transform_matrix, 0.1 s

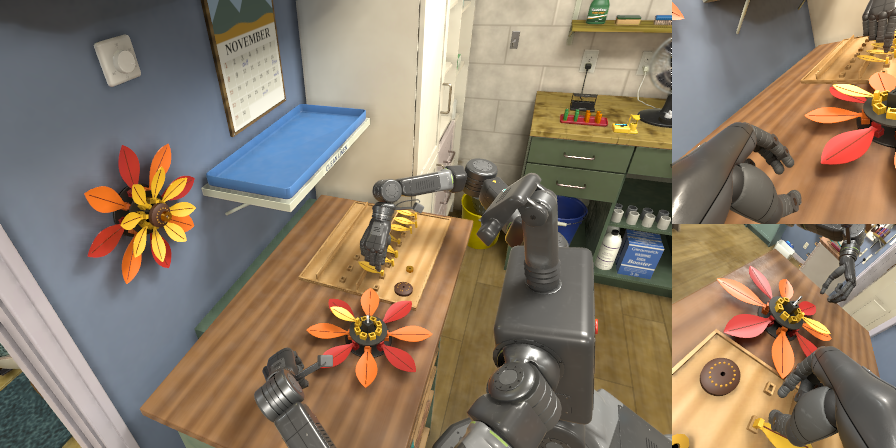R 492 -177 75, 0 -1 -100, -1 100 -1, 7, tips 15 31 124, 15 63 125, 7 44 74, -10 40 66, -21 39 60. L 533 248 63, -8 -37 -93, -78 60 -17, 26, tips 15 -26 124, 24 -68 126, 6 -67 125, -10 -40 66, -21 -39 60. Base. Camera 145 752 920, 38 -73 -57, -90 -42 -6
right matrix: -1.000 -0.009 -0.003 0.492 -0.009 1.000 -0.009 -0.177 0.003 -0.009 -1.000 0.075; gripper: 0.007; thumb: 0.015 0.031 0.124; index: 0.015 0.063 0.125; middle: 0.007 0.044 0.074; ring: -0.010 0.040 0.066; little: -0.021 0.039 0.060
left matrix: -0.620 -0.780 -0.083 0.533 -0.708 0.602 -0.370 0.248 0.338 -0.170 -0.925 0.063; gripper: 0.026; thumb: 0.015 -0.026 0.124; index: 0.024 -0.068 0.126; middle: 0.006 -0.067 0.125; ring: -0.010 -0.040 0.066; little: -0.021 -0.039 0.060
base: 0.000 0.000 0.000

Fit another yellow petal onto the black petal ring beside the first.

right matrix: -1.000 -0.011 -0.007 0.493 -0.011 1.000 -0.019 -0.194 0.007 -0.019 -1.000 0.063; index: 0.015 0.062 0.125; middle: 0.007 0.043 0.074; ring: -0.010 0.041 0.065
left matrix: -0.620 -0.780 -0.083 0.533 -0.708 0.602 -0.369 0.248 0.338 -0.170 -0.926 0.063; middle: 0.006 -0.068 0.125; ring: -0.010 -0.040 0.067
